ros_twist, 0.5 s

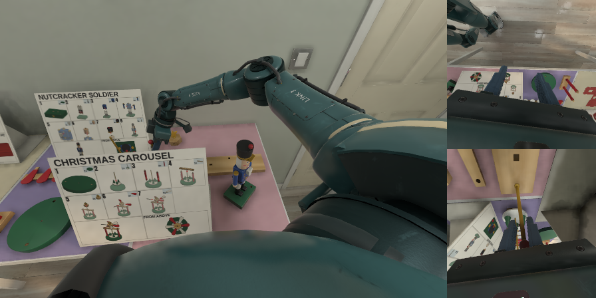R 605 -71 146, 14 47 -87, -96 27 0, 20. L 285 338 378, 1 -1 -100, 64 76 0, 55. Base. Head -34 47. Camera 96 -44 605, 57 -38 -73, -56 -83 0

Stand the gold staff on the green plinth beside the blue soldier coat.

right_twist: {linear: {x: -0.001, y: 0.001, z: 0.000}, angular: {x: 0.00, y: 0.00, z: 0.00}}
right_gripper: {position: 0.000}
left_twist: {linear: {x: 0.000, y: 0.000, z: 0.000}, angular: {x: 0.00, y: 0.00, z: 0.00}}
left_gripper: {position: 0.055}
cmd_vel: {linear: {x: 0.000, y: 0.000}, angular: {z: 0.000}}
head: {pan: 0.00, tilt: 0.00}
